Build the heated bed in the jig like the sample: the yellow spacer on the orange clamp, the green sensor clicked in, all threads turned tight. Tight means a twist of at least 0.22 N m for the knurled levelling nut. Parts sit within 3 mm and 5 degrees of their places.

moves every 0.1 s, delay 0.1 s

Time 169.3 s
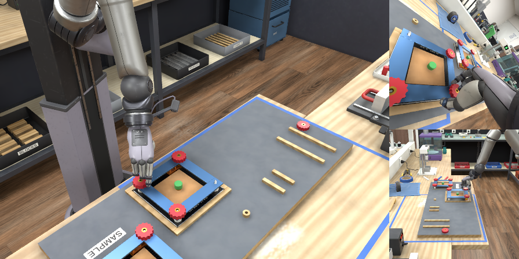C538 R468648400500600500510500401028t513514604i514573605m505537562r491534555e446536446

R480501474t499500500i498491500
R517498478i499494500e521508501
R543498493i500498500e543509518
R540499517i500501500e536504523
R520499530t508506501i500501500
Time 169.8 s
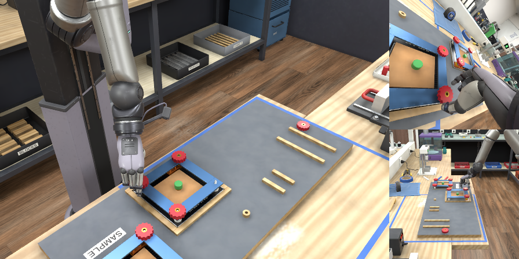C538 R475648397500600500510500400026t511512604i513564605m505537562r491534555e452538447

R482500525t505505500
R457499508t501502500
R461500486
R480501474t499500500i498491500
R517498478i500493500
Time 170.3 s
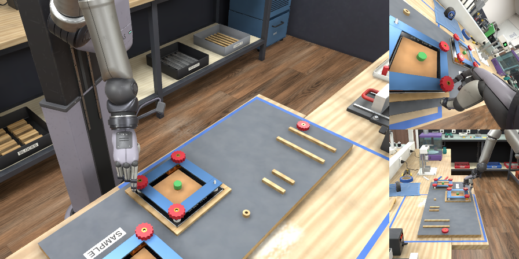C538 R464648396501600500510500400024t513514604i513566605m505537562r491534555e443536443

R543499493i500498500
R540500517t501500500
R520500531t508506501i500501500
R482500525t505505500
R456499508t501502500
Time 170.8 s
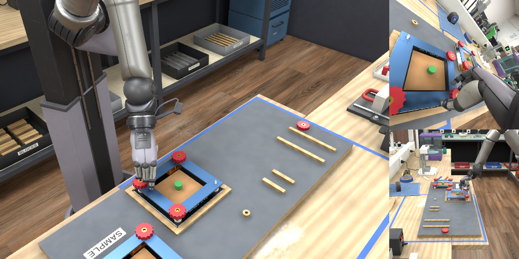C538 R474648401500600500510500400025t513514605i513565606m505537562r491534555e452537450

R461499485
R479501474i498492499
R517498478i499493499
R543499493i500498500e544511518
R540500517i499500500
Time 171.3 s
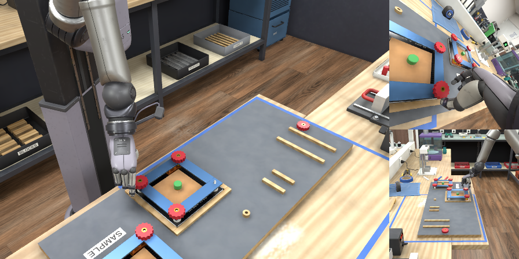C538 R469648394500600500510500400029t506508604i513564605m505537562r491534555e451538446

R520499531t508506500
R481500525
R457499508t501501500
R461500485
R480501474i498491500
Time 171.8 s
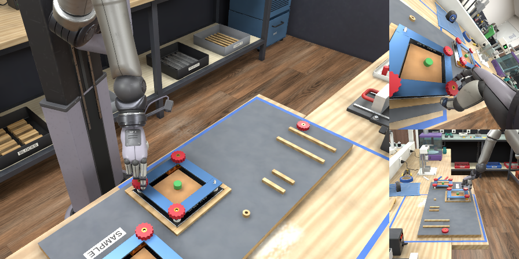C538 R466649399500600500510500401027t513514604i513570605m505537562r491534555e445536445

R517498478
R542499492
R539500509i501500500
R522499516t507507501i500501500
R504500513t505507500
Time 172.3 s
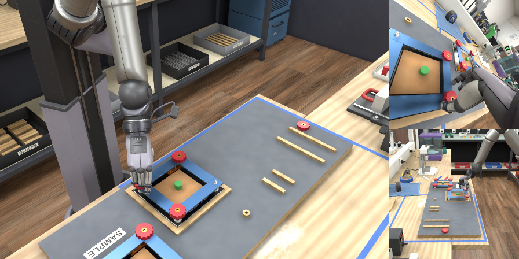C538 R476649396500600500510500400026t512512605i513564605m505537562r491534555e456539450

R497499507t501502500
hold
hold
hold
hold
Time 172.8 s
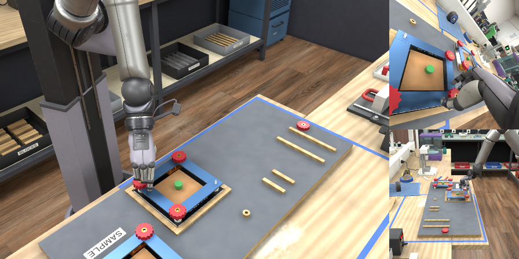C538 R475649398500600500510500400024t513514605i513565605m505537562r491534555e455538450

hold
R500499510
R497499516500499500500
R478498513
R459499502
R461500483
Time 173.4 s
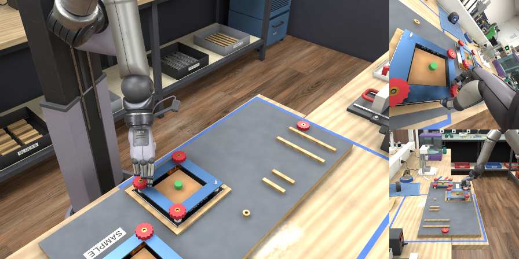C538 R472648401500600500511500401026t513514605i515569606m505537562r491534555e449536448

R479501473i498490499
R516498477i499493499
R543499493i500498500
R540500517e536504525
R520499531i500501500e513496518
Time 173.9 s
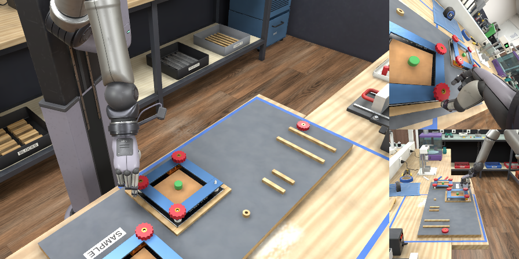C538 R472648394500600500511500401031t506507604i513564605m505537562r491534555e455539449

R482500525t505506500e479490497
R457499508t501502500e458490480
R461500486e463497476
R479501474i498491500e486505483
R517498478i499494500e522509502
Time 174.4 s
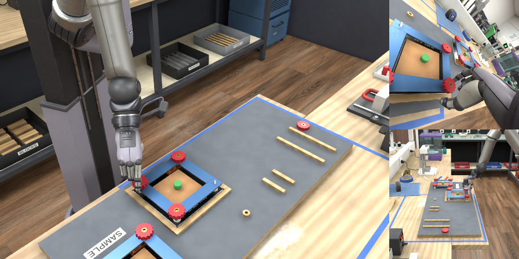C538 R464649397500600500511500401025t513514605i513567605m505537562r491534555e444536444

R543498493i500498500e545511520
R540499517i500501500e538505526
R520499531t508506500i500501500
R482500525
R457499508t501501500
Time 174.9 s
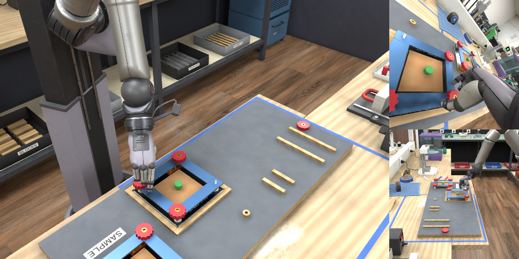C538 R475648400500600500511500401025t513513604i513565605m505537562r491534555e454537451

R461500486
R479501474i498491500
R516498478
R543499493i500498500
R540500517
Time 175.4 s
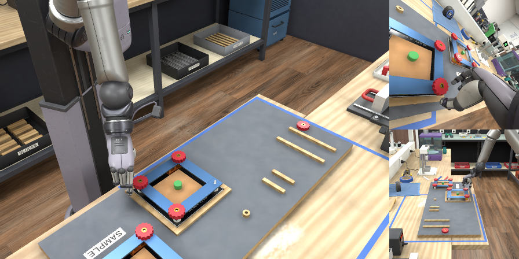C538 R467648393500600500511500401026t509512604i513564606m505537562r491534555e452538447

R520499531t509505501
R483500525t507506500i500501500
R457499508t502502500
R461500485t500501500
R476501472t499500500i497494499
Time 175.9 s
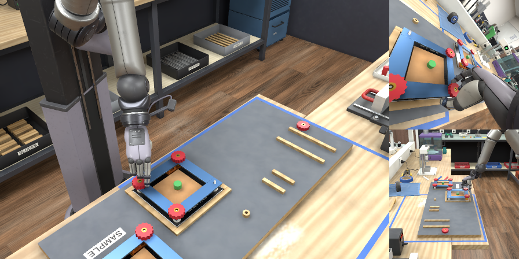C538 R469648400500600499512499401028t514514605i517573606m505537562r491534555e447536446

R513499477i497492499
R542499494i499498500
R541499518
R522499532t509504500
R483500525t508506500
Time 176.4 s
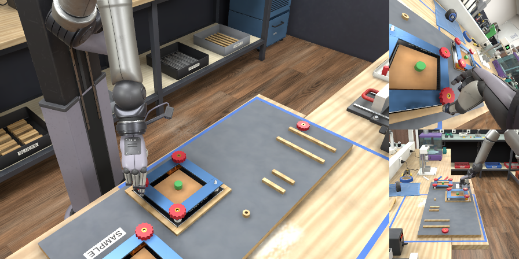C538 R475648397500600500511500401027t509511604i512564605m505537562r491534555e457538452

R457499508t502502500
R460500485
R477501473t499500500i498493499
R515498478i498493499
R541498492i499499500
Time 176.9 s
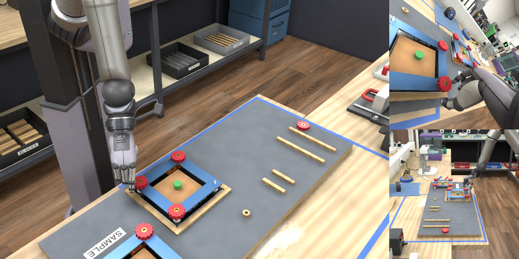C538 R464649394501600500511500401024t513514604i513565605m505537562r491534555e449537446

R532500508i499500500
R509500515t509504501e500497505
R491500512t511508501
R487500506t503503500
R492499503
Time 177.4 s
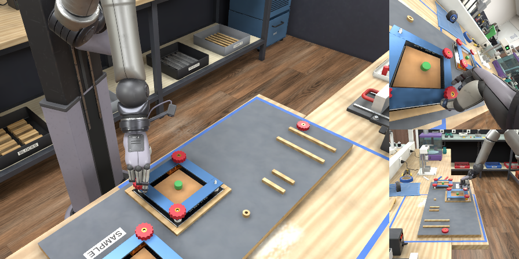C538 R471649397500600500511500401024t514514605i512564605m505537562r491534555e452537449

Rt499500500
hold
hold
Ri501500500
Rt500504500
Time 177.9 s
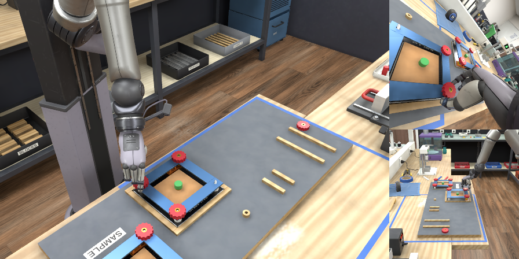C538 R470649397500600500511500401024t513514605i512565605m505537562r491534555e452537448

R500499501t499505500
R501499500t500505500
Rt500504500
Rt500500499
Rt501511498i501489499m500500499r500500499
R500499500t502521494i502479495m500500497r500500497
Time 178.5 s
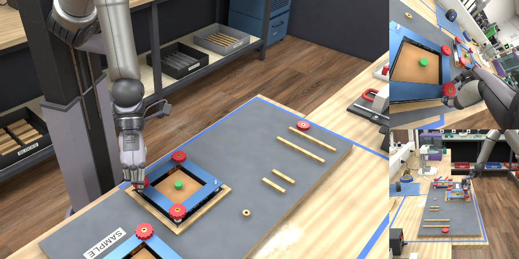C538 R470649397500600500511500401019t512519604i513564605m505537562r491534555e452537448

Rt502523493i502478494
Rm500500497
Rt503524492i502479494m500500497r500500498e491499493
Rt504526491i503477493r500500498e481499486
Rt504528490i503474492m500500497r500500498e472499480
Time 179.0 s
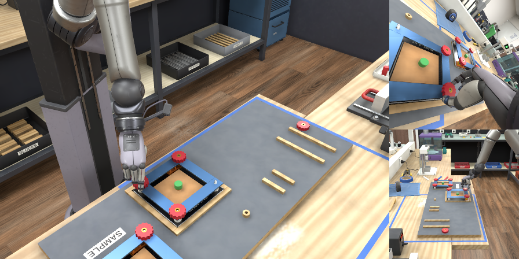C538 R470649397500600500511500401017t512520604i513562605m505537558r491534551e449537446

Rt504530489i503473491r500500498e468501478
Rm500500498r500501498e464504476
Rm500500498r500501498e462508475
R500499501500506500500e474508482
R500499501500513500500m500500498r500501498
